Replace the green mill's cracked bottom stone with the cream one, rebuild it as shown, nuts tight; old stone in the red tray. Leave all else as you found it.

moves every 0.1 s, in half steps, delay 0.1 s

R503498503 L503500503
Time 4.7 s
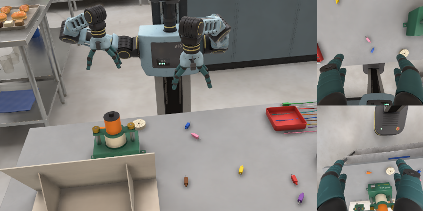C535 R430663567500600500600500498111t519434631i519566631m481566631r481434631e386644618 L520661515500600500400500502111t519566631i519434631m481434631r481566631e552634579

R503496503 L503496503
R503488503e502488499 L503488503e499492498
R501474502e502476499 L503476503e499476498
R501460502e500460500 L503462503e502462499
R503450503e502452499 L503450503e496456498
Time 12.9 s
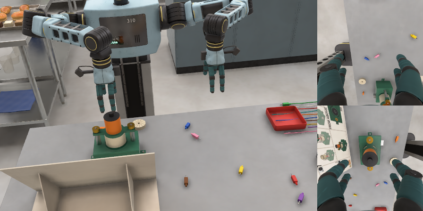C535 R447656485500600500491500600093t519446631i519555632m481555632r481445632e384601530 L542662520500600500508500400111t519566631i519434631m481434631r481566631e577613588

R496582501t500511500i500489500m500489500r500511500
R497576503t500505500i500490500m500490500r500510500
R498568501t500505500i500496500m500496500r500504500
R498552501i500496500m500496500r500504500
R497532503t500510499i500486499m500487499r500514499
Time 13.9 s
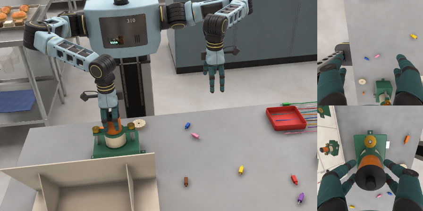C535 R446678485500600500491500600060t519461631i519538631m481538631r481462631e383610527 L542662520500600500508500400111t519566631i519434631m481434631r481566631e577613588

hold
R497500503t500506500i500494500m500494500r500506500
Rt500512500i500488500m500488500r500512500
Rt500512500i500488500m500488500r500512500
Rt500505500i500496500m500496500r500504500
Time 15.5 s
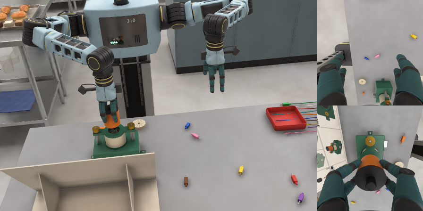C535 R445668484500600500492500600036t519475629i519527631m481529631r481472631e382606529 L542662520500600500508500400111t519566631i519434631m481434631r481566631e577613588

R407464461500534500500
R389496453500540500500
R386536452500540500500e451518507
R393566454500536500500e459528504
R414592463498530501500e470538499
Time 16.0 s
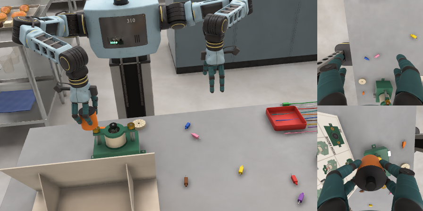C535 R425667475501600500517499599036t519475629i519527631m481529631r481472631e373606531 L541662520500600500508500400111t519566631i519434631m481434631r481566631e577613588

R431610472498524501500e480546496
R449624480498518501500
R463630487500514500500
R476628494
R487618498
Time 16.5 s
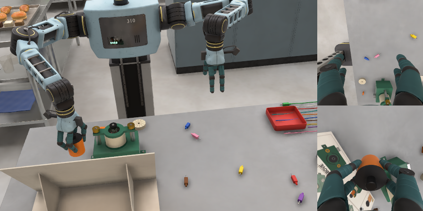C535 R412692470500600501533499594036t519475629i519527631m481529631r481472631e369616530 L541662520500600500508500400111t519566631i519434631m481434631r481566631e577613588

R496594501497502500500
R500564503
R503534503497500500500
hold
R500502503
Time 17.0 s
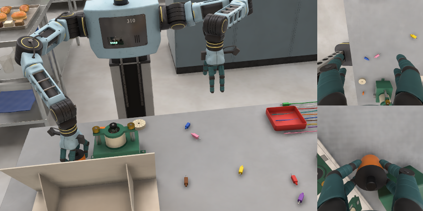C535 R412709469500600500534500594036t519475629i519527631m481529631r481472631e371626528 L541662520500600500508500400111t519566631i519434631m481434631r481566631e577613588

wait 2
Rt499511497i500480494m500478494r500521494
Rt500499500i500499500m500499500r500499500
Rt500498500i500502500m500502500r500498500
R500496503t500497500i500504500m500504500r500497500
Rt500492501i500508500m500508500r500493500
R498494501t499491501i500509500m500508500r500492500
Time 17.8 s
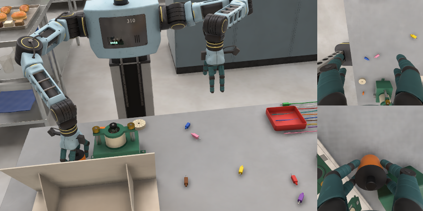C535 R412709469501600500534500594043t519471630i519531631m481533631r481468631e371625529 L541662520500600500508500400111t519566631i519434631m481434631r481566631e577613588

R498484501i500506500m500504500r500495500
R498470501i500502500
R500452503m500499500
R500436503500502500500
R504418505500508500500
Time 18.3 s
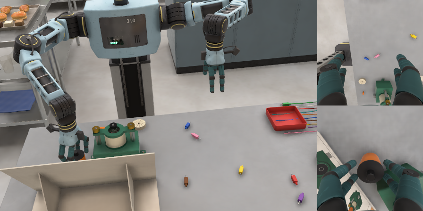C535 R412701469501600500534500594058t518463631i519537631m481538631r481463631e369622529 L541662520500600500508500400111t519566631i519434631m481434631r481566631e577613588

R509406508499520498500
R523400512498546494500
R535402517495572491500e496446511
R549418524494596490500
R554434530491610489500
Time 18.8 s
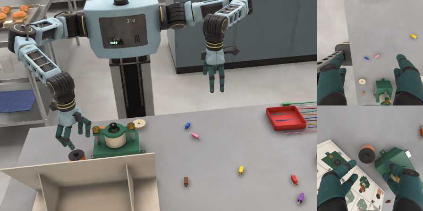C535 R416683471503600497561501580058t518463631i519537631m481537631r481463631e367614531 L541662520500600500508500400111t519566631i519434631m481434631r481566631e577613588

R557452536489616491500
R554466536488614492500
R547478534488600495500
R537488529490580495500
R522494520495552497500
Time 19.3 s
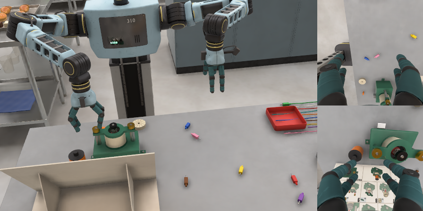C535 R428674477501599485599500510058t518463631i519537631m481537631r481463631e369603534 L541662520500600500508500400111t519566631i519434631m481434631r481566631e577613588

R510498512497528500500
R502498506
R500500503500502500500
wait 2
R497498503
R497500503t500505500i500495500m500495500r500505500
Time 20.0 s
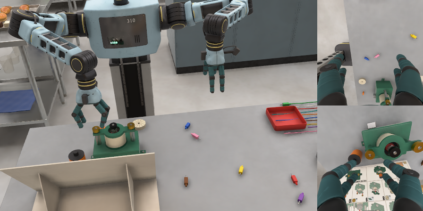C535 R430674479499598483600500493058t518463631i519537631m481537631r481463631e371601534 L541662520500600500508500400111t519566631i519434631m481434631r481566631e577613588

R498510504
R498522504t500505500i500495500m500495500r500505500
R498538501t500505500i500495500m500495500r500505500
R498546501t500505500i500495500m500495500r500505500e508516491
R498542501i500494499m500494499r500506499e509512492
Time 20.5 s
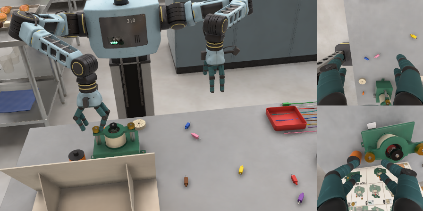C535 R430678479499599483600500493045t518470631i519531631m481531631r481469631e371602533 L541662520500600500508500400111t519566631i519434631m481434631r481566631e577613588

R497530503t500512497i500481495m500480495r500519495
R497514503t500505499i500492499m500491498r500508499
Rt500497501i500504501m500504501r500496501
Ri500509502
R498500501i500508502
